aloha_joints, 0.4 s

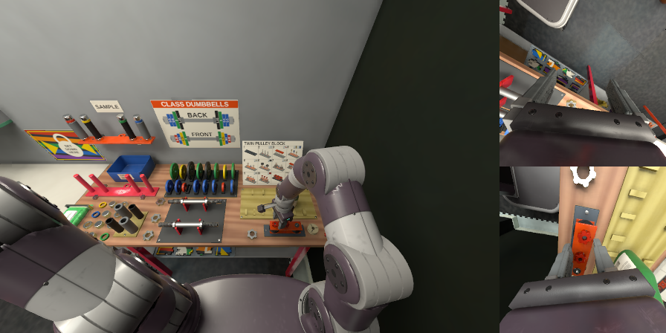R joints -10 15 36 107 0 22 79, 378 -130 845, 1 0 -100, 94 35 1, 40. L joints 64 0 27 131 0 23 -39, 166 402 902, 0 -1 -100, -42 91 -1, 94. Torso joints 655. Base. Camera 23 2 1535, 71 0 -70, 0 -100 0
[1.112, -0.002, 0.471, 2.279, 0.004, 0.398, -0.681, 1.00, -0.181, 0.258, 0.628, 1.862, 0.004, 0.387, 1.388, 0.43, 0.655, 0.000, 0.000, 0.000]

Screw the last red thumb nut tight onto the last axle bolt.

[1.113, -0.002, 0.471, 2.279, 0.004, 0.398, -0.681, 1.00, 0.098, 0.227, 0.640, 1.903, -0.001, 0.367, 0.805, 0.43, 0.655, 0.000, 0.000, 0.000]
